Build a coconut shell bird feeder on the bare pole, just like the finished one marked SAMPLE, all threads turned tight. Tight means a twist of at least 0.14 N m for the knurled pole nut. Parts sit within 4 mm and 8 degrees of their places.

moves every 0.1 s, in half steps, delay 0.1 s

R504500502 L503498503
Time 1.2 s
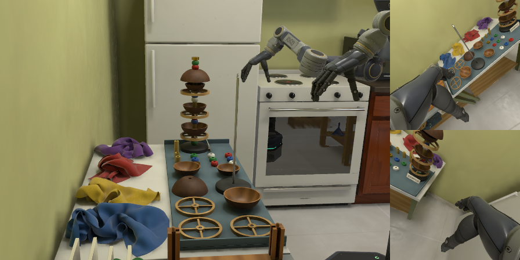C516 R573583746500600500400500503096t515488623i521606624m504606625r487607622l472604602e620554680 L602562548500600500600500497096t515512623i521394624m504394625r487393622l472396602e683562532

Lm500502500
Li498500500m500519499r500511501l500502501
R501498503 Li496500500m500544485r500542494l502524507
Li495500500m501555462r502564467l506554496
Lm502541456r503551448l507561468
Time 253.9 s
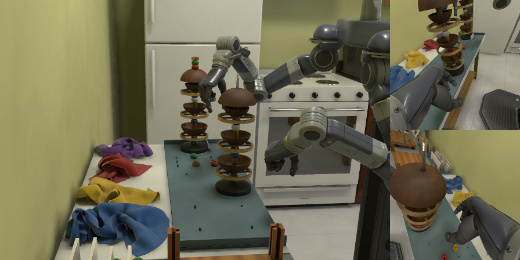C516 R520586607515598485426501433033t515513625i515579626m506544574r490540566l478539560e564582682 L568616542526591533579500438019t515477625i516429625m506457574r490460566l478461560e641606507

R499582556502514501500t500499500i500497500r500501500e561552531
R501582557501512503500t500503499i500495499
R503582558501512503500t500502500i500502500
R503582558502514501500i500502500
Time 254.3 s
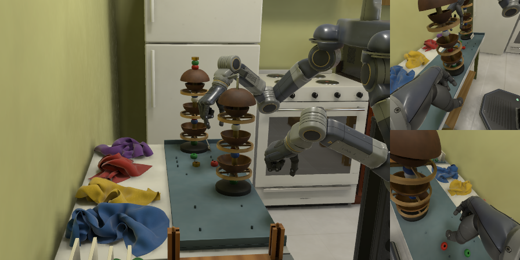C516 R519604619512598484420500440027t515517624i515574625m506543574r490541566l478539560e578595688 L568616542526591533579500438019t515477625i516429625m506457574r490460566l478461560e641606507

R504582556504516502500
R504582554503514503500
R505578544501512503500e565536492
R506570531502508501500
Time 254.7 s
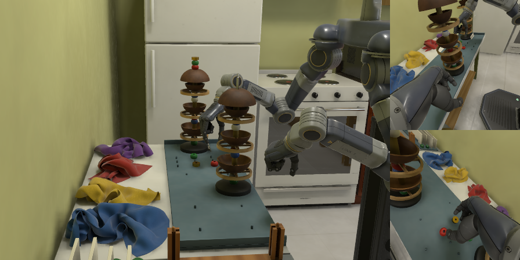C516 R519623631509598484414500449027t515518625i515576625m506543574r490541566l478539560e595606688 L568616542526591533579500438019t515477625i516429625m506457574r490460566l478461560e641606507

R503552517502504501500
R504532506
R504514502500502500500
hold
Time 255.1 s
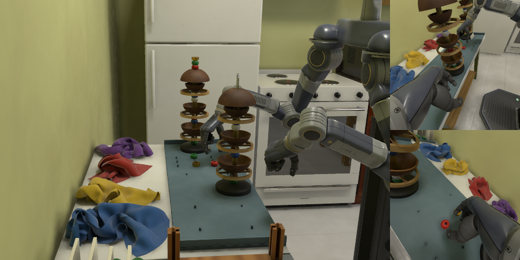C516 R520633634508598485412500452027t515518625i515576625m506543574r490541566l478539560e603611686 L568616542526591533579500438019t515477625i516429625m506457574r490460566l478461560e641606507

hold
hold
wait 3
R501512498
R502524495
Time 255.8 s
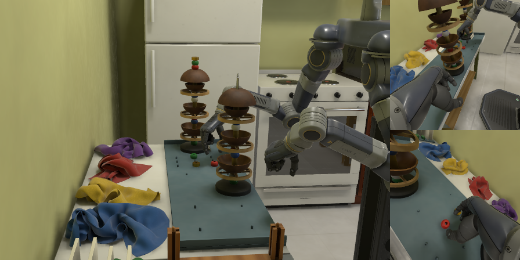C516 R520633634508598485412500452027t515518625i515576625m506543574r490541566l478539560e603611686 L568616542526591533579500438019t515477625i516429625m506457574r490460566l478461560e641606507

R505536493
R504540495
R504538495
R504528495
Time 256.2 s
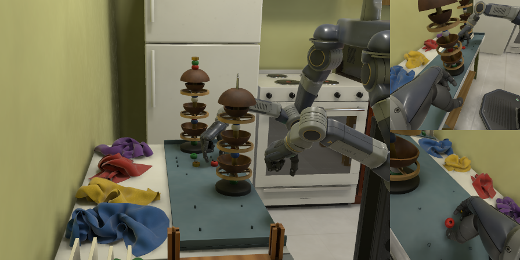C516 R520641633509598485412500452027t515518625i515576625m506543574r490541566l478539560e606613683 L568616542526591533579500438019t515477625i516429625m506457574r490460566l478461560e641606507

R503514497
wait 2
Rt500504500i500496500
Rt500505500
Rt500505500i500496500
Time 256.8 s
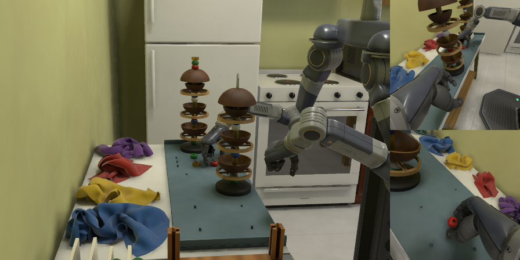C516 R521644632508598485412500452026t515518625i515575625m506543574r490541566l478539560e608614681 L568616542526591533579500438019t515477625i516429625m506457574r490460566l478461560e641606507

Rt500505500i500496500
Rt500504500i500496500
Rt500504500i500496500
Rt499505500i499496500
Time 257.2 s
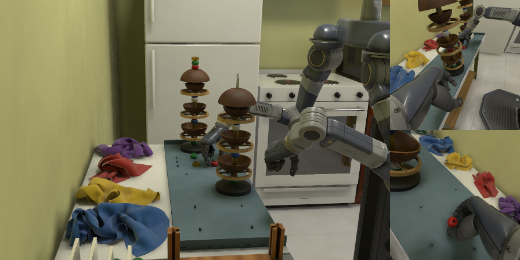C516 R521644632508598485412500452018t515525625i516571625m506543574r490541566l478539560e608614681 L568616542526591533579500438019t515477625i516429625m506457574r490460566l478461560e641606507

Rt499505500i499496500
Rt500505500i500495500
Rt500500499i500495500
R502500501t500504499i500496499
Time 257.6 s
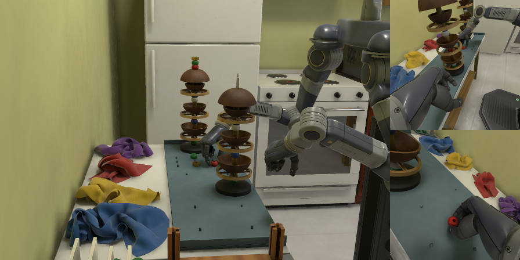C516 R521644632508598485412500452012t515528625i515567626m506543574r490541566l478539560e608614681 L568616542526591533579500438019t515477625i516429625m506457574r490460566l478461560e641606507

Rt501510497i501492497m500500498r500500498l501501498
Rt501516496i502488496m500500497r500500497
Rt501516495i502487496m500500497l501500497
Rt501515496m500500497r500500497l501500497
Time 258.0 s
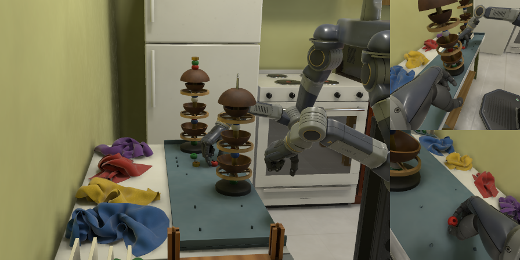C516 R521644632508598485412500452011t515529624i515566625m506544572r490541564l479540558e608614681 L568616542526591533579500438019t515477625i516429625m506457574r490460566l478461560e641606507

Rm500500497r500500497
Rm500500497l500500498
Rm500500497r500500497l500500498
hold
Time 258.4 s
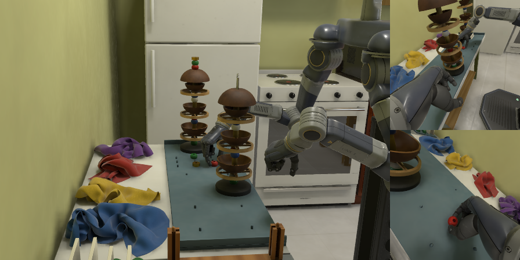C516 R521644632508598485412500452010t515529624i515566625m506544569r490540561l479540555e608614681 L568616542526591533579500438019t515477625i516429625m506457574r490460566l478461560e641606507

R501496503m500500497r500501497l500501498
R501488503
R502474501m500500497r500501498l500501498
R502450496500498500500
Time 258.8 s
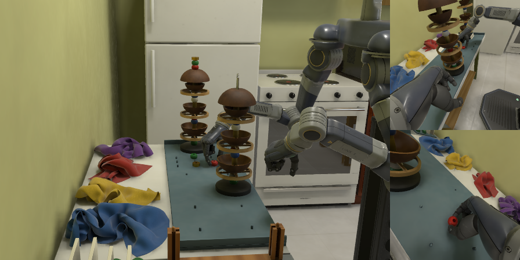C516 R521643632508598485412500452011t515529624i515566625m506544565r490541558l479540553e608614682 L568616542526591533579500438019t515477625i516429625m506457574r490460566l478461560e641606507

R502428495500496500500e464476528
R504410486500492500500m500501499r500501499l500501499e449468532
R504402482500490500500e439462530
R502398475500488500500e430456524
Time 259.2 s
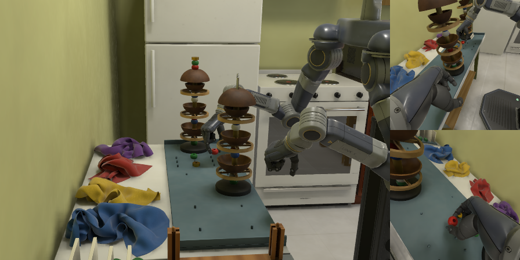C516 R521629631509598485414500450011t515529624i515566625m506544563r490542557l478541551e601610686 L568616542526591533579500438019t515477625i516429625m506457574r490460566l478461560e641606507

R504398471500486500500e427450518
R505400469500486500500e427446512
R506402467500486500500e428444505
R506402466500486500500e426440498
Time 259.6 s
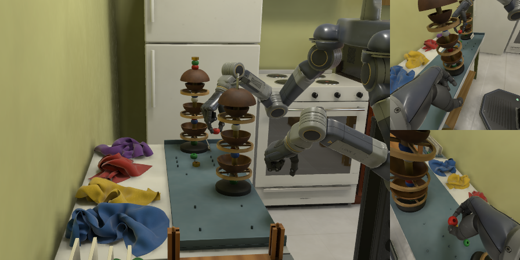C516 R521607625510599486419500442011t515529624i515566625m506545563r490542556l478542551e585599691 L568616542526591533579500438019t515477625i516429625m506457574r490460566l478461560e641606508

R508402462498484499500e430436491
R507404459498484499500e433432483
R508406458500486500500e436430476
R510408452500486500500e439430469
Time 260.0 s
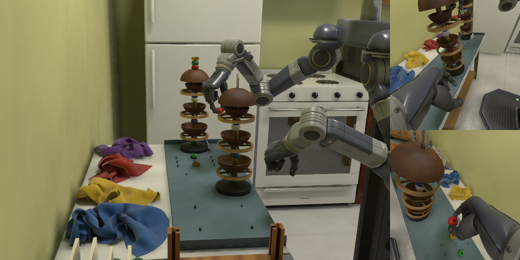C516 R522586616512599487426500433011t515529624i515566625m506545563r490542556l478542551e570585689 L568616542526591533579500438019t515477625i516429625m506457574r490460566l478461560e641606508

R511410446500484500500e444430462
R512414442498484499500e451432457
R514418438498484499500
R517424433500484500500
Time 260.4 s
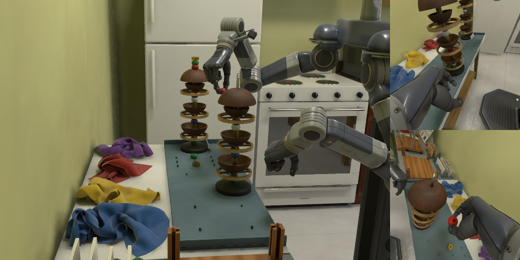C516 R524566605513599489434500425011t515529624i515566625m506545563r490542556l478542551e558570681 L568616542526591533579500438019t515477625i516429625m506457574r490460566l478461560e641606508

R516428428500484500500
R517436431500486500500
R516446439499488502500
R510462457497490501500
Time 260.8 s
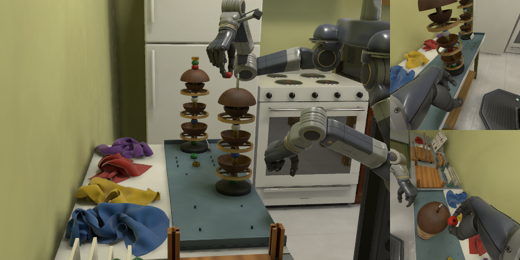C516 R528551590515599491444501417011t515529624i515566625m506545563r490542556l478542551e551556667 L568616542526591533579500438019t515477625i516429625m506457574r490460566l478461560e641606508

R507476475
R506488492
hold
hold
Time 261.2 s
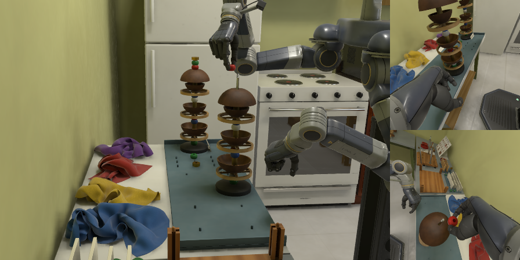C516 R529545582515598491448500415011t515529624i515566625m506545563r490542556l478542551e549550661 L568616542526591533579500438019t515477625i516429625m506457574r490460566l478461560e641606508

R501500503
hold
hold
R503500503500498500500
hold
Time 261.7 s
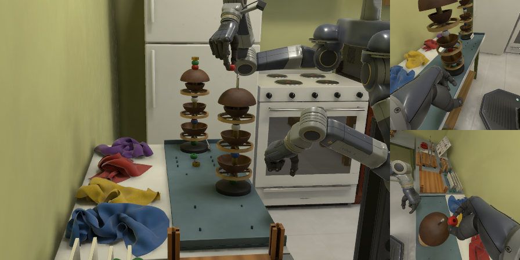C516 R529545583515598491447500415011t515529624i515566625m506545563r490542556l478542551e549551661 L568616542526591533579500438019t515477625i516429625m506457574r490460566l478461560e641606508

hold
R502498501
R504498502
R512498499
R520498494
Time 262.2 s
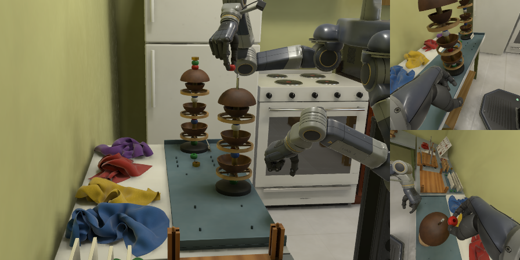C516 R529545583515598491448500414011t515529624i515566625m506545563r490542556l478542551e549551661 L568616542526591533579500438019t515477625i516429625m506457574r490460566l478461560e641606508

R524500491
R526502490e500498500
R520502494
R512502499
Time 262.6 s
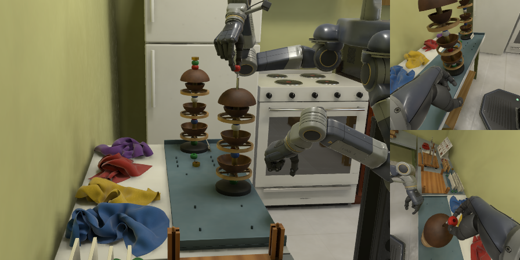C516 R533545580515598491448500414011t515529624i515566625m506545563r490542556l478542551e549551661 L568616542526591533579500438019t515477625i516429625m506457574r490460566l478461560e641606508

R506506501
R502508501
R501508503
R503508503
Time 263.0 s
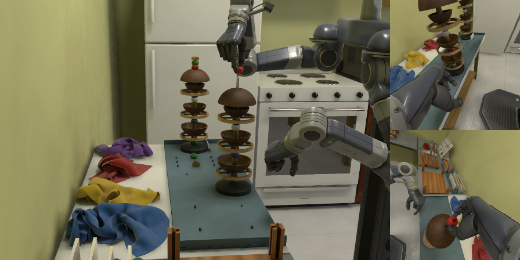C516 R535546580515598491448500414011t515529624i515566625m506545563r490542556l478542551e550551661 L568616542526591533579500438019t515477625i516429625m506457574r490460566l478461560e641606508

hold
hold
hold
R502508501
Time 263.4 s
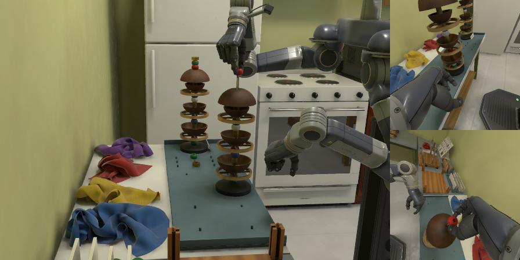C516 R535548580515598491448500414011t515529624i515566625m506545563r490542556l478542551e550552661 L568616542526591533579500438019t515477625i516429625m506457574r490460566l478461560e641606508

R501520503
R503534503
R503544503
R501540503
